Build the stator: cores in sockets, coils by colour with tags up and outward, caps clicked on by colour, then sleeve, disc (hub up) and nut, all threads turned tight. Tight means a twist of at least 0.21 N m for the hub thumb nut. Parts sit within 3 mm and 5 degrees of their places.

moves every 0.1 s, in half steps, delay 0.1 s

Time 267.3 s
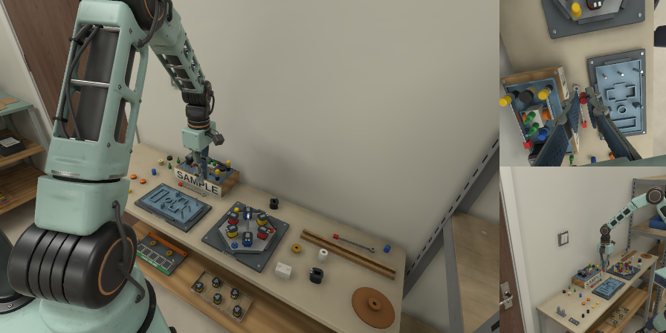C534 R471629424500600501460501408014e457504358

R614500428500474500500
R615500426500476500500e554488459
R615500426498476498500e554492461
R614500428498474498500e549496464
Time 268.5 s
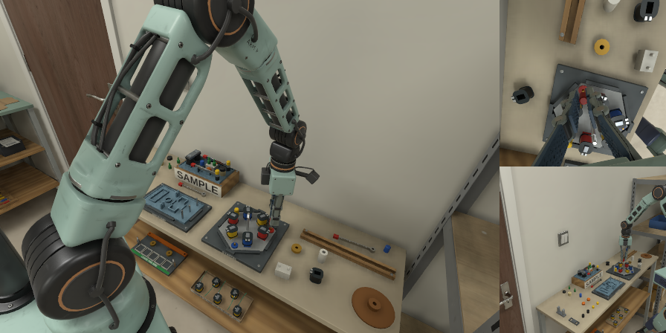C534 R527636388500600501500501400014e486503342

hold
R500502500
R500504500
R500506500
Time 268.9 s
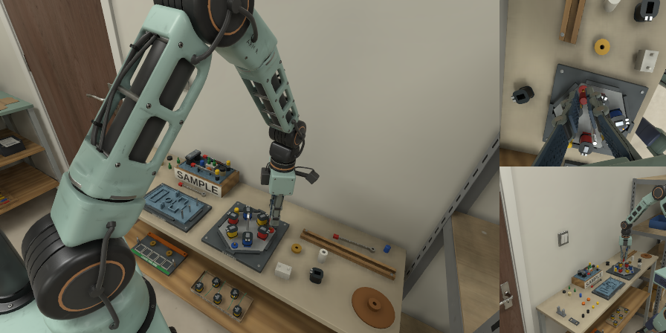C534 R526637389500600501500501400014e486503342

R500508500
R500510500
R500510500
R500510500
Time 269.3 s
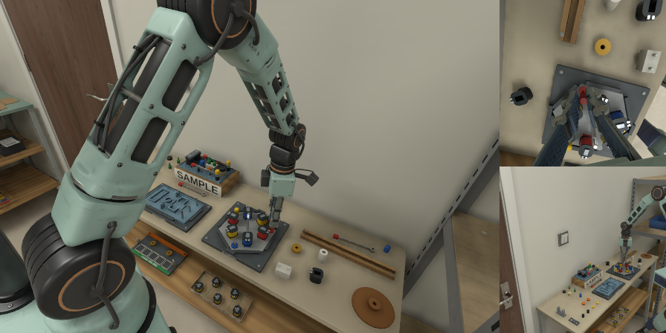C534 R526638389500600501500501400014e487504343

R500512500
R500512500
R500510500
R500510500
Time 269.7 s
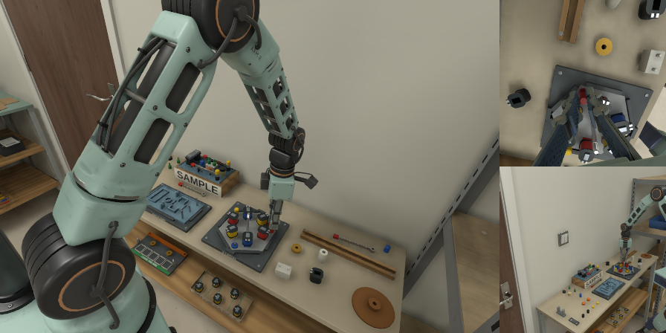C534 R526641389500600501500501400014e488505344

R500510500
R500512500
R500512500
R500514500
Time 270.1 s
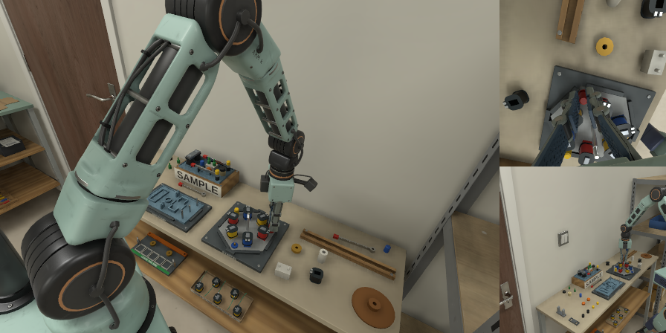C534 R527643389500600501500501400014e489506345

R500518500
R500522500
R500524500
R502502502
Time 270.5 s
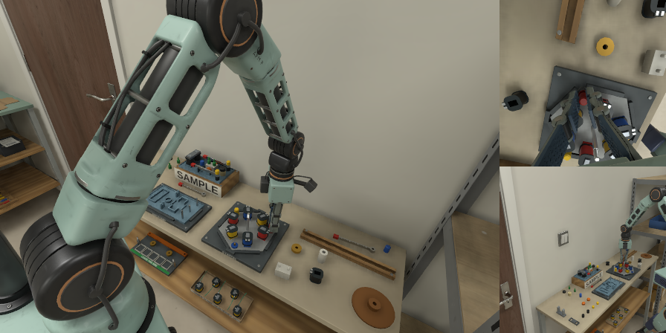C534 R527643389500600501500501400014e489507345

R500500502
hold
hold
hold
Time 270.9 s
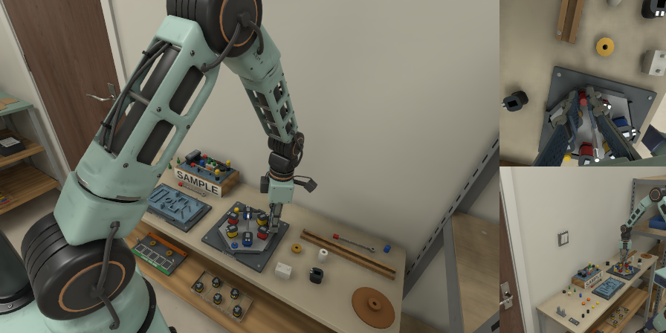C534 R527644389501600500500500400014e489507345

hold
R500500500500500500510
R500500500500500500507
hold
hold
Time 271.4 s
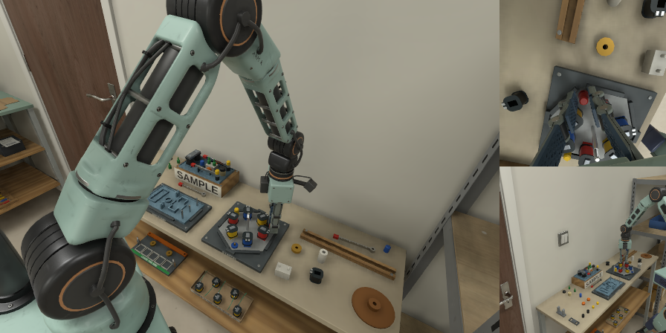C534 R527644389501600500500500400022e489507345

hold
hold
hold
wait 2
R500482500
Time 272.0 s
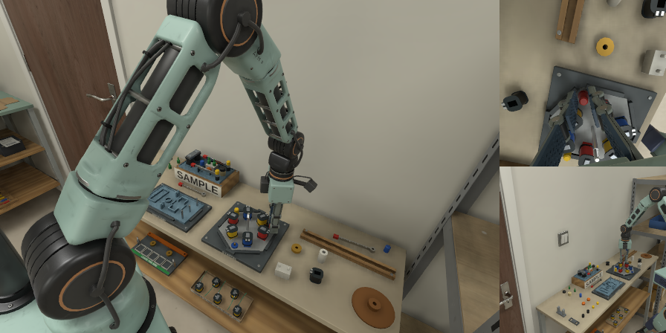C534 R527644389500600500500500400021e489507345

R500464500
R508454499
R525456497500498500506
R560472492500494498500
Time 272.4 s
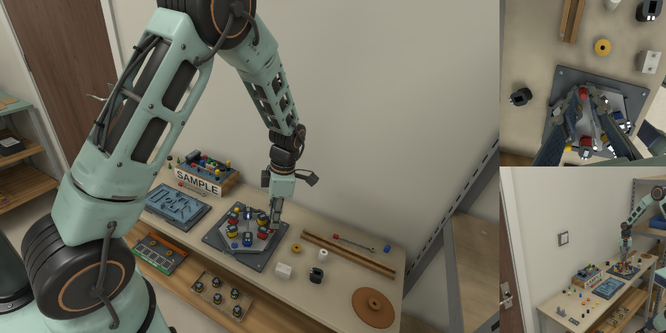C534 R527637388501600501500501400021e487504342

R590490488500492498500
R617500483500490500500
R630502481500488498500
R636502480501488496500
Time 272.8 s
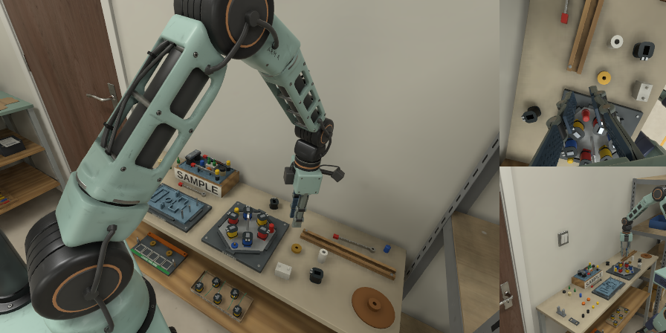C534 R545633386501600501505501400027e494507340

R638502482501488496500
R638502482501488496500
R638502480501488496500
R636502482501488496500
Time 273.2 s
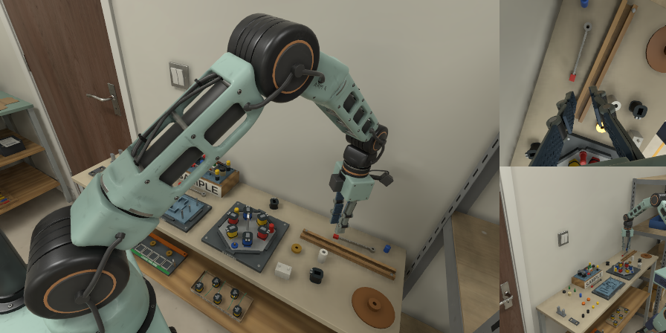C534 R575633382503600501515501401027e510520339

R633506483501488496500
R615524485501488496500
R590540488501492496500
R555540495501496496500
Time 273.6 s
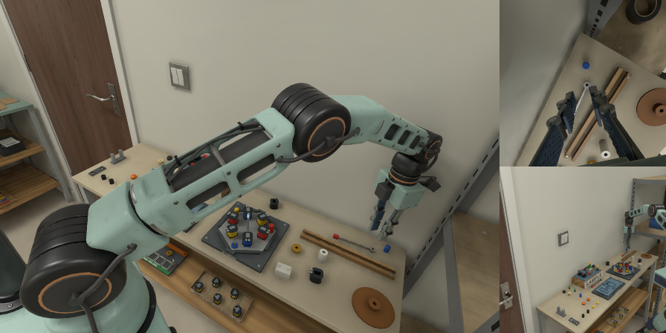C534 R603636377503600501524501403027e525543338

R526532501501498496500
R508516503
hold
hold
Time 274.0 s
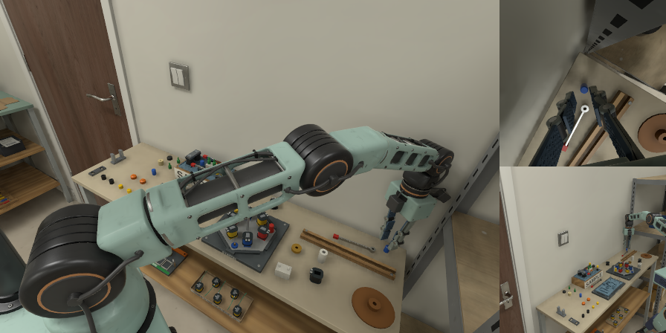C534 R610643376505600502526500403027e529556339

R500500500
hold
R501504496
R501510494
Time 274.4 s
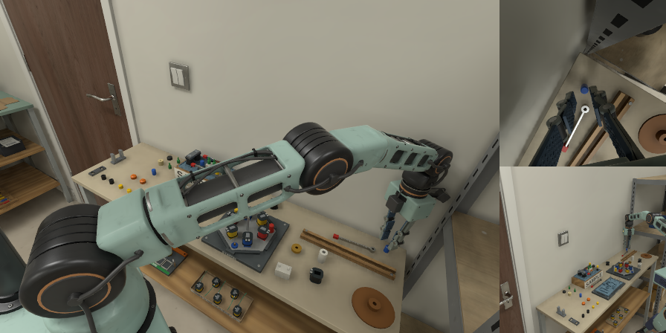C534 R610643376505600502526500403027e529555339

R501520494
R501526496
R498522498
R500514500
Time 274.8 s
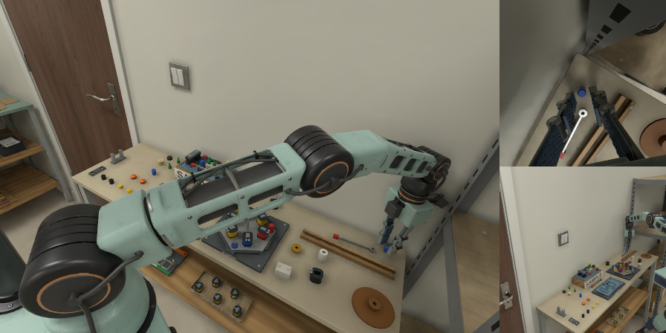C534 R610647375505600502526500403027e529556339

hold
hold
R500500500
R500500500500502500473
hold
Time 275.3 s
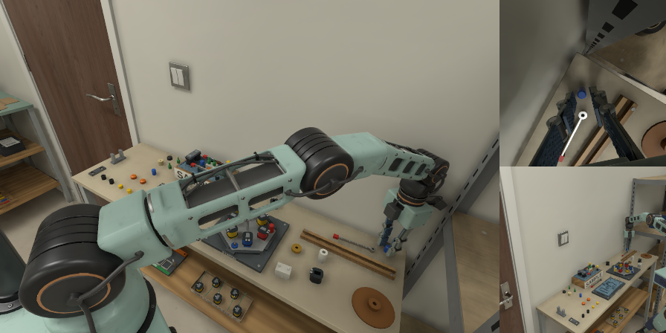C534 R610648375505600502526500403027e529557339

hold
hold
hold
hold
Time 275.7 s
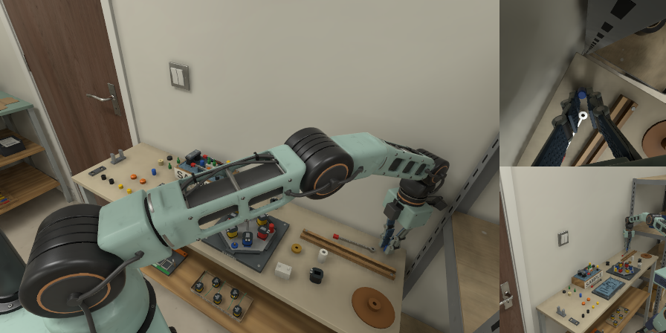C534 R610648375505600502525500403014e529557339

hold
hold
R500484500
R498462500
R490432501500498500500
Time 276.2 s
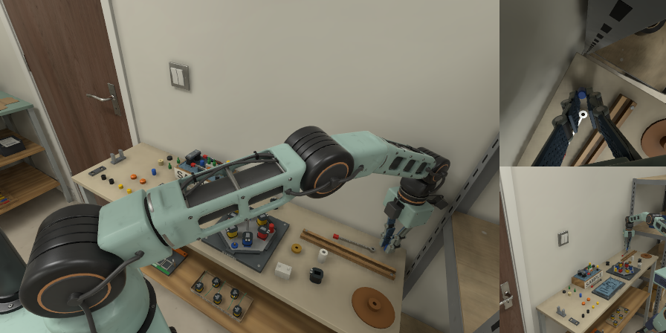C534 R610646375505600502525500403014e529556339

R476418499500494500500
R446428499500488500500
R416452497500484502500
R388476495500478502500
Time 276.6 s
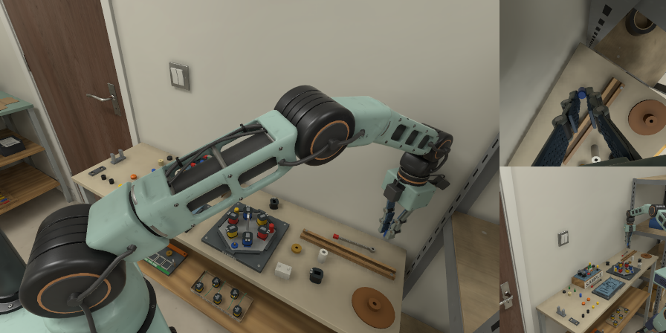C534 R602631375506600502531500405014e524540337

R370492495500474502500
R360500494500472502500e433408473
R362502494497472504500e437424474
R362502494497474504500
